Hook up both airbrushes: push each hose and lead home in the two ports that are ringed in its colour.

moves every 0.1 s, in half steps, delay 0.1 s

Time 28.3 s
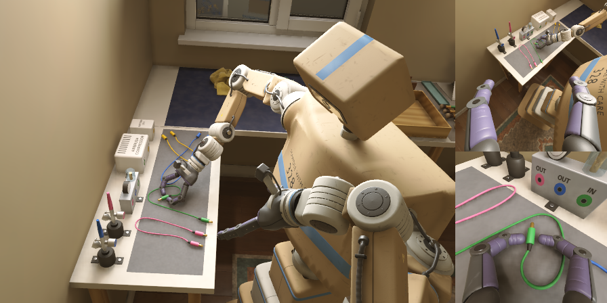C539 R459736473436560453441500581018t500483630i500518630e525659544 L518640376459571557569482570126t500575646i500426647e549615288

Rt500502500i500495500
Rt500502500i500495500
Rt500503501i500496501
Rt500503501i500496501
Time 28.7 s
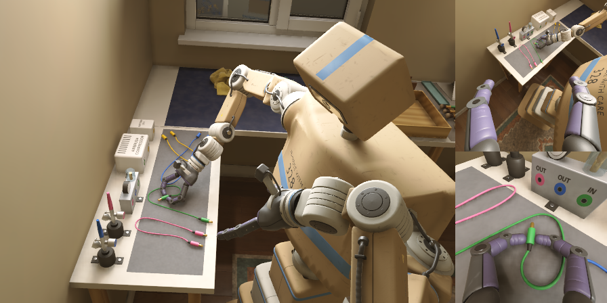C539 R459736473436560453441500581011t500485629i500512630e525659544 L518640376459571557569482570126t500575646i500426647e549615288

Rt500502499i500495498
Rt500509494i500484489
Rt500516489i500475480
Rt500517488i500473478
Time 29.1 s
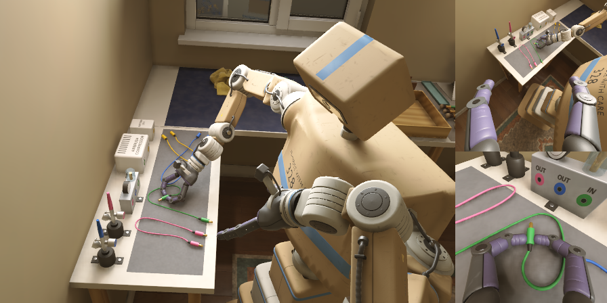C539 R459736473436560453441500581008t500486628i500511630e525659544 L518640376459571557569482570126t500575646i500426647e549615288

Rt500518488i500472478
hold
Rt500518488
hold
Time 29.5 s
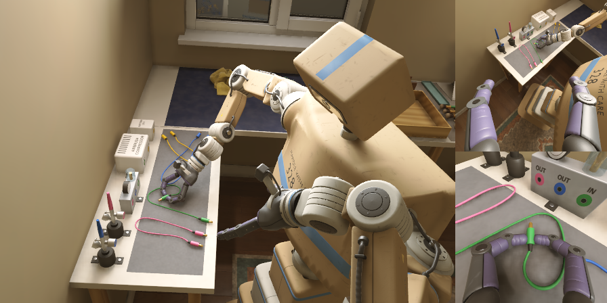C539 R459736473436560453441500581007t500487629i500511630e525659544 L518640376459571557569482570126t500575646i500426647e549615288

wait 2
R504506499500500500500
R504500499500504500500
R504490501500512500500
R497480503500522500500
R492474506500530500500t500515490i500475481
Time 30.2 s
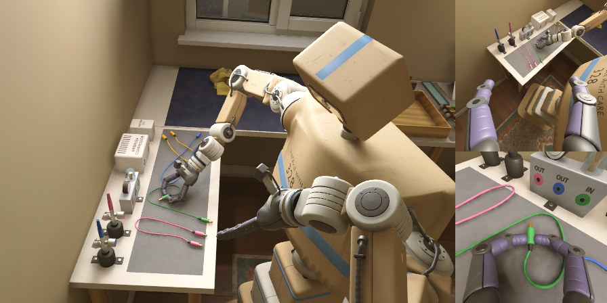C539 R459736474434560455444500583007t500487629i500511630e525659544 L518640376460571557569482570126t500575646i500426647e549615288

R485478512500534500500t500512493i500479486
R480484517500536500500t500510494i500482488
R477490520499538502500t500512493i500480486
R474492521499538502500t500514491i500477483
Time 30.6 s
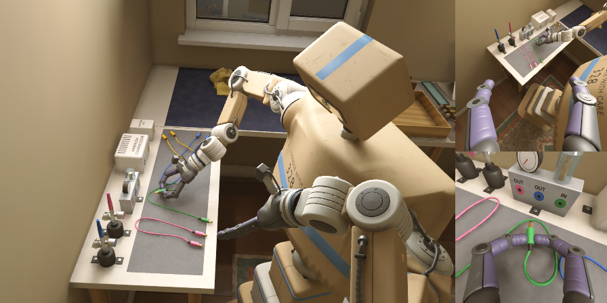C539 R455731477425561472465500594007t500487629i500511630e525661544 L518640376459571557569482570126t500575646i500426647e549615288

R475494519500536500500t500516490i500475481e481520481
R473494517502534501500t500517488i500473478
R473496512502526501500t500518487i500471476
R475500505500520500500
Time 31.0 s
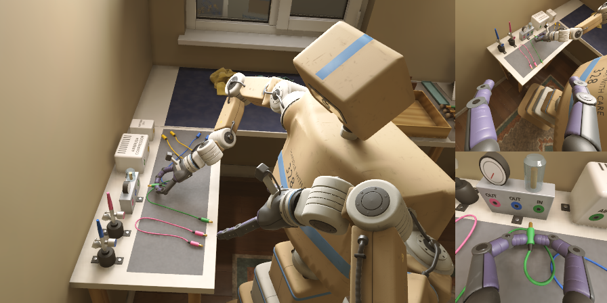C539 R449729482420560493491500600007t500487629i500511630e522666540 L518640376459571557569482570126t500575646i500426647e549615288

R483502501500512500500
R492502499502506501500
R498502499
R500502500499502502500
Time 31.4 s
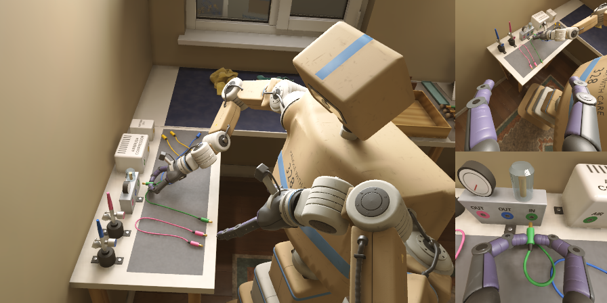C539 R445729483420560501501500600007t500487629i500511630e519669537 L518640376459571557569482570126t500575646i500426647e549615288

hold
R503502499500500500500
hold
hold
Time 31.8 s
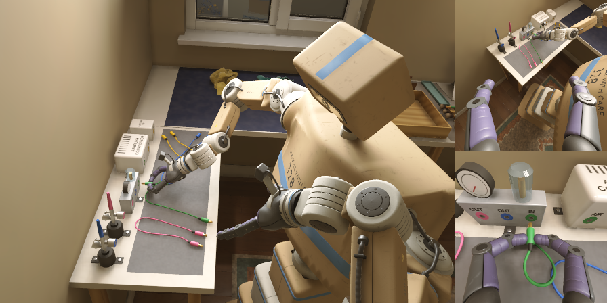C539 R444729483420560501502500600007t500487629i500511630e519669537 L518640376459571557569482570126t500575646i500426647e549615288

hold
hold
hold
R504502499
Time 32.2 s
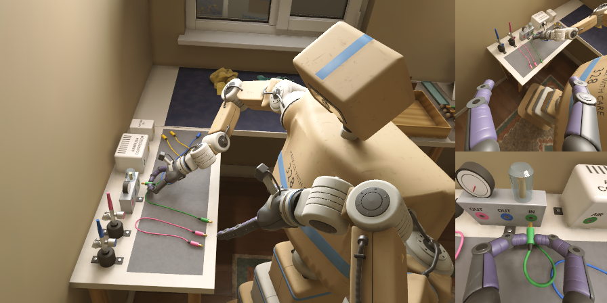C539 R444729483420560501501500600007t500487629i500511631e519669537 L518640376459571557569482570126t500575646i500426647e549615288

hold
hold
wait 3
R496502499500502500500t500522483i500467468
R490502499501504498500t500523482i500466466
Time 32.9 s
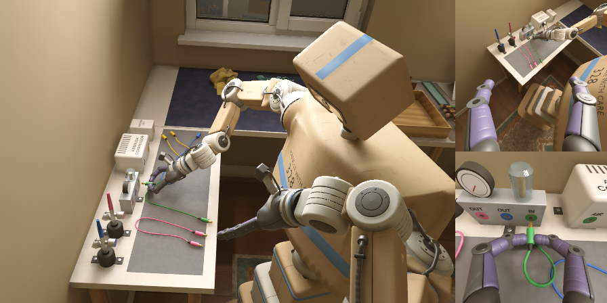C539 R444729483420560501502500600007t500487629i500511630e519669537 L518640376459571557569482570126t500575646i500426647e549615288

R488500498t500525481i500464465
R492500497e503508499
R494502500e507512498
R492502499
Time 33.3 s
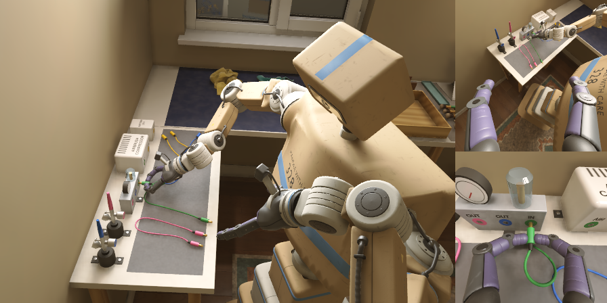C539 R441729483421561503503500600007t500488630i500511631e519670536 L518640376460571557569482570126t500575646i500426647e549615288

R490500499i500464463
R487502500e501508496
R485502499e504510495
R490502499e501508496
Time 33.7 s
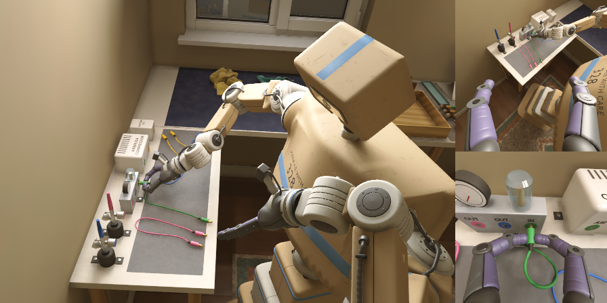C539 R440729483421561503503500600007t500488630i500511631e520672536 L519640376459571557569482570126t500575646i500426647e549615288

Re499504497
R492502499
hold
hold
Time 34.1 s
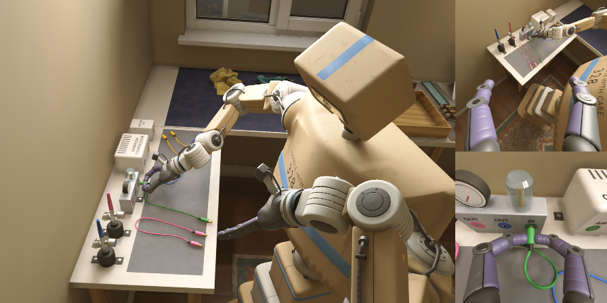C539 R440729483421561503503499600007t500488630i500511631e520673535 L519640376459571557569482570126t500575646i500426647e549615288

R487500500
R483500501
R481500500t500524480i500464465e502510494
R481500500e504514493
R481502500e503512492
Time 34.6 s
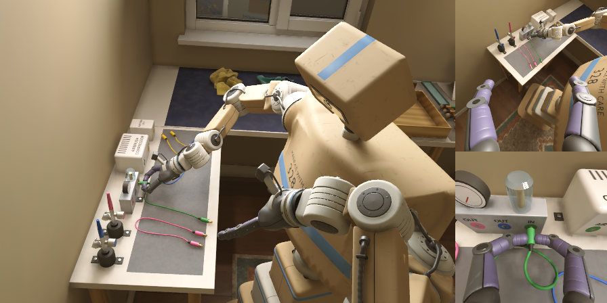C539 R439729483421561503503499600007t500488629i500511631e521674535 L519640376459571557569482570126t500575646i500426647e549615288

R479502499e500508494
Re497506495
R481500500
hold
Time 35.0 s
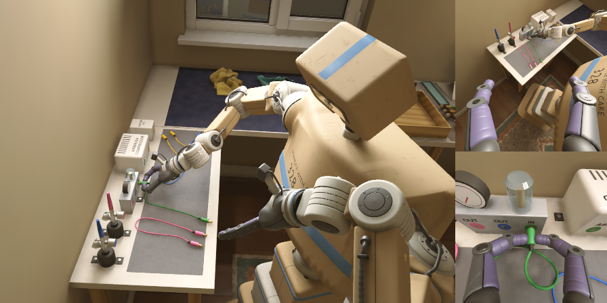C539 R439729483421561503503499600007t500488629i500512631e522676535 L519640376459571557569482570126t500575646i500426647e549615288

hold
hold
R492502499
R509502499t500519486i500470476
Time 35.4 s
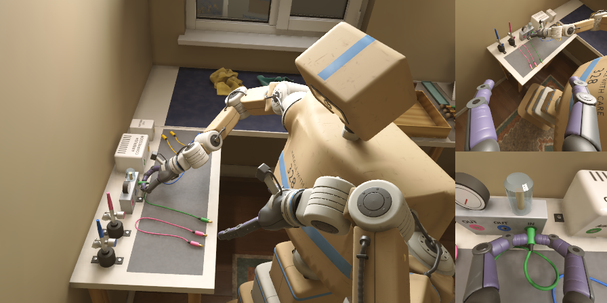C539 R438729483421561503503499600007t500488629i500511631e522676534 L519640376459571557569482570126t500575646i500426647e549615288

R511502499t500507496i500487494
Rt500499500i500501500
R509502497500500500500t500497500i500503500
Rt500495499i500505499
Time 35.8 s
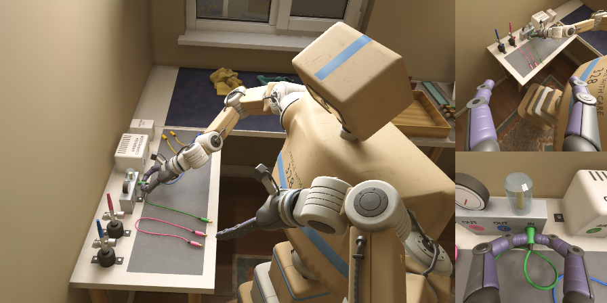C539 R439729483421561503503500600007t500487630i500511632e522676535 L518640376460571557569482570126t500575646i500426647e549615288

Rt500494499i500506498
Rt500497500i500505499
Rt500500501i500502500
Re504504499
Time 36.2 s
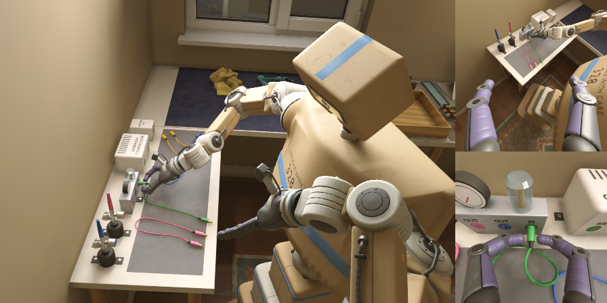C539 R439729483421561503503500600019t500481629i500517630e523676535 L518640376459571557569482570126t500575646i500426647e549615288

R511504499
R521506499e512506502
R526508498e514508502
R524506497e515508501
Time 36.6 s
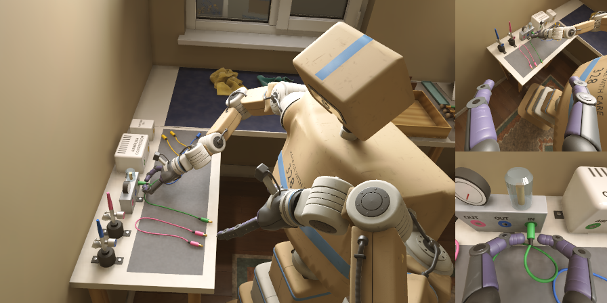C539 R441730483421561503503500600018t500482630i500517631e524677535 L518640376459571557569482570126t500575646i500426647e549615288

R515504499
hold
hold
R503502499
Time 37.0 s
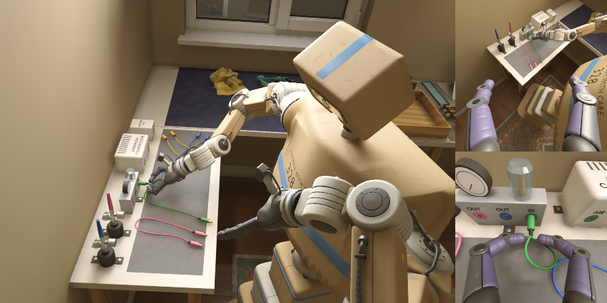C539 R444730483421561503503500600018t500483630i500517631e526678535 L518640376459571557569482570126t500575646i500426647e549615288

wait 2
R503502499
R503504499t500499500i500501500
hold
R503502499
hold
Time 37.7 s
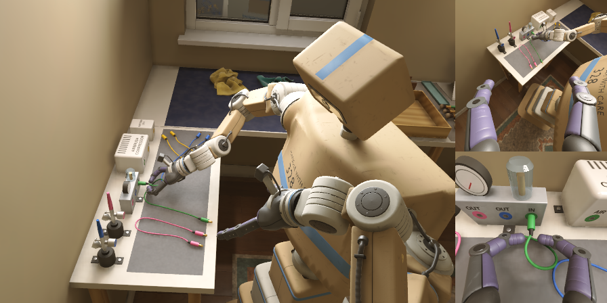C539 R444730483421561503503500600020t500482630i500518631e526678535 L518640376459571557569482570126t500575646i500426647e549615288

hold
R506496500500494500500t500496500i500504500
R513490500500486500500
R523484499500472500500
R530482497500460500500
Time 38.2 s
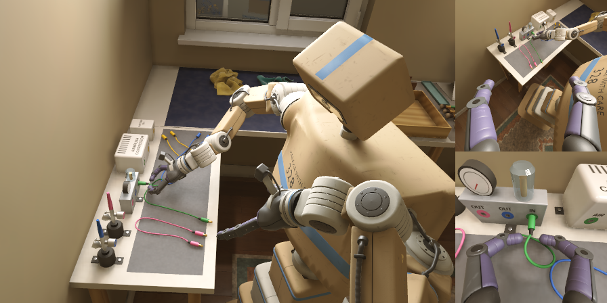C539 R445729483421561497496500600026t500478630i500521631e527675537 L518640376460571557569482570126t500575646i500426647e549615288

R539484492500450500500
R542488487500442500500
R540494482500438500500
R539500479500438500500
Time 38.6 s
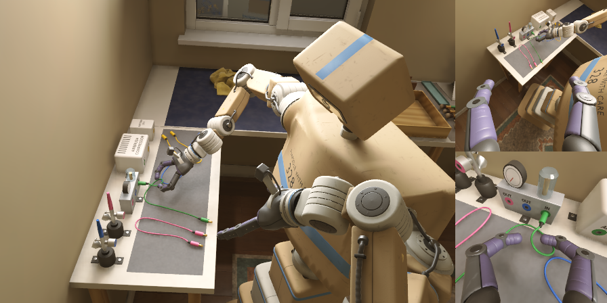C539 R453725480427561469460499592028t500478630i500522631e529659546 L518640376459571557569482570126t500575646i500426647e549615288

R537502478500438500500
R537502476501438498500
R535502476500438500500
R533502475500438500500
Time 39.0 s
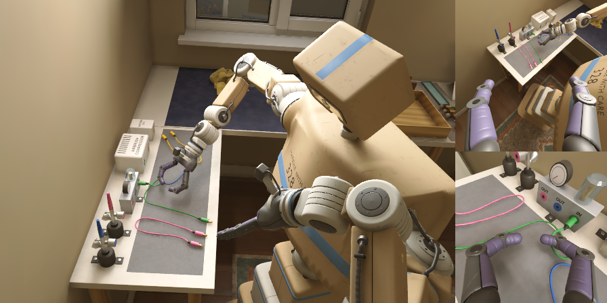C539 R461725474447561441425499566028t500478630i500522631e529650548 L518640376459571557569482570126t500575646i500426647e549615288

R533502475500438500500
R532502475500438500500
R532502473501440498500
R532502473501440498500
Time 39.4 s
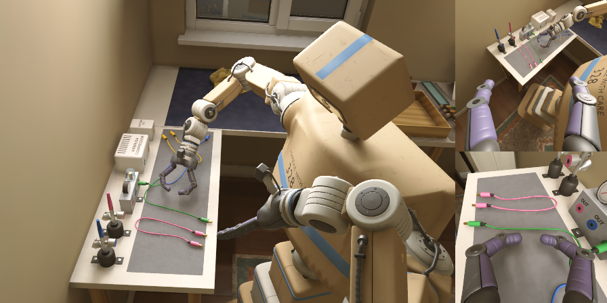C539 R468726469478561424404499526028t500478630i500522631e527653547 L518640376459571557569482570126t500575646i500426647e549615288

R533502471500438500500
R533502469500438500500
R533500469502438501500
R535502470502438501500
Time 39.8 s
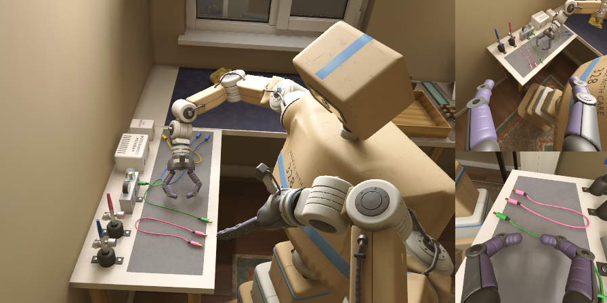C539 R476726463513561422401499483028t500478630i500522631e517661539 L518640376459571557569482571126t500575646i500426647e549615288

R536502468503438499500e407488423
R535502465503436499500e407470412
R532502468502438501500e413462406
R533504471502440501500e423458401
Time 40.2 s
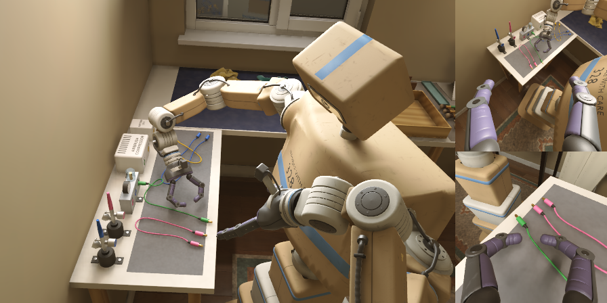C539 R484726457546560435418499442028t500478630i500522631e500661524 L518640376459571557569482571126t500575646i500426647e549615288

R529508476504450501500e442466409
R524510478501460503500e456474422
R520510485502472501500e473482441
R513508494502484501500e484484465
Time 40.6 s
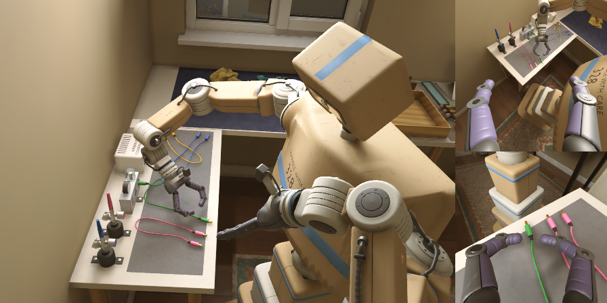C539 R490727453564561454442499419028t500478630i500522631e487655507 L518640376459571557569482570126t500575646i500426647e549615288

R507506498e492494485
R504504499500498500500e496496492
R503502499
hold
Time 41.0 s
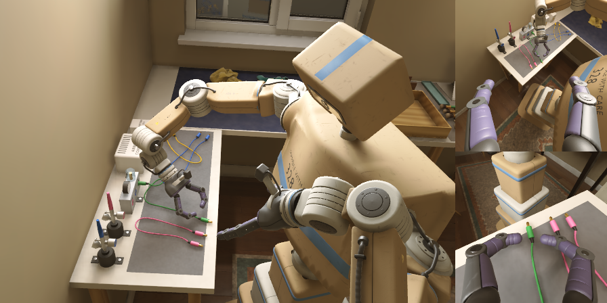C539 R491728452566561457446500416028t500478630i500522631e485653502 L518640376459571557569482570126t500575646i500426647e549615288

hold
hold
R512512496
R520522490e503504505
R523532489
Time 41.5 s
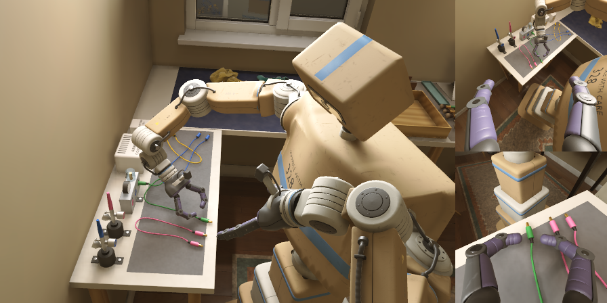C539 R491729452566562457446500416028t500478630i500522631e485654502 L518640376459571557569482570126t500575646i500426647e549615288

R520536490
R513532494
R505522497t500507500i500495500
R502514501
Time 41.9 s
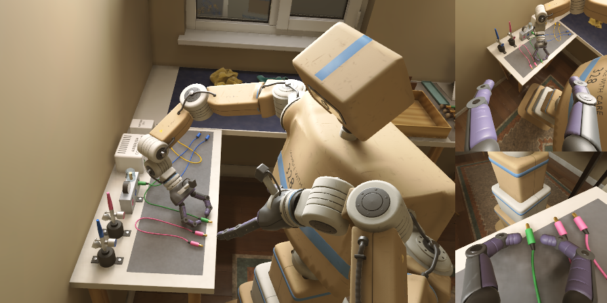C539 R495735450566561457446500416028t500478630i500522631e486657502 L518640376459571557569482570126t500575646i500426647e549615288

R502510501i500495500
Ri500495500
Ri500495500
R502508501t500501500i500495500
